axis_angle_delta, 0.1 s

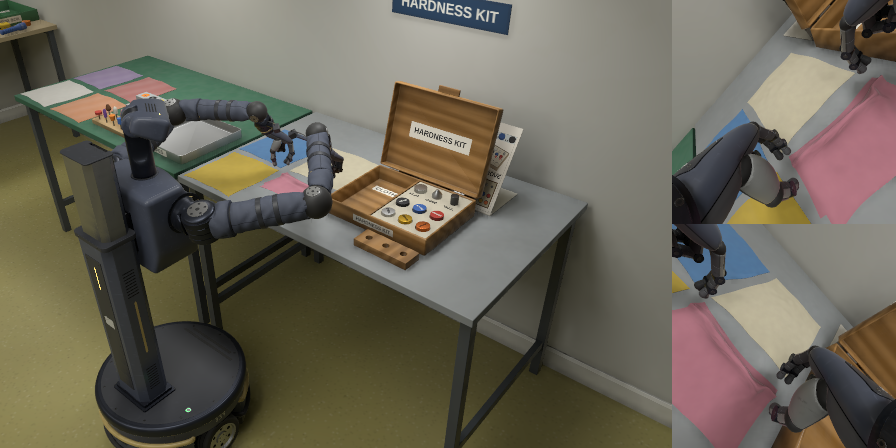R 588 -244 69, -14 -3 -99, 97 20 -15, 35, tips 15 21 124, 24 71 126, 6 72 126, -10 40 66, -21 40 59. L 590 -29 69, -15 4 -99, -96 24 15, 35, tips 15 -22 124, 23 -72 126, 6 -72 125, -10 -41 66, -21 -39 60. Base. Camera -839 -1489 1123, 64 54 -55, 64 -77 -1

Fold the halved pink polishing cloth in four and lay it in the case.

right position: -1.4 0.0 1.7; rotation: 0.24 -0.91 0.34 4.5; gripper: 3.5; thumb: 0.0 0.0 0.0; index: 0.0 0.0 0.0; middle: 0.0 0.0 0.0; ring: 0.0 0.0 0.0; little: 0.0 0.0 0.0
left position: -1.3 0.4 1.7; rotation: -0.22 -0.97 0.01 4.6; gripper: 3.4; thumb: 0.0 0.0 0.0; index: 0.0 0.0 -0.1; middle: 0.0 0.0 0.1; ring: 0.0 0.0 0.0; little: -0.1 0.0 -0.1
base: 0.0 0.0 0.0
